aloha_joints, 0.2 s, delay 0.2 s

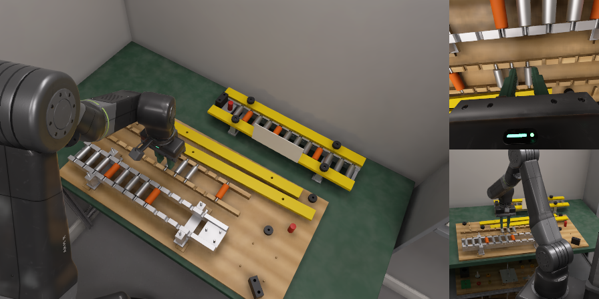R joints 28 43 88 0 50 20, 470 -289 78, 0 0 -100, 74 67 0, 26. Torso joints 445. Base. Camera -32 -258 905, 51 -21 -84, -28 -96 6
[0.483, 0.747, 1.532, 0.002, 0.865, 0.353, 0.24, 0.445, 0.000, 0.000, 0.000]

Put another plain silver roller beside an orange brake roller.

[0.488, 0.828, 1.438, 0.002, 0.873, 0.348, 0.24, 0.445, 0.000, 0.000, 0.000]
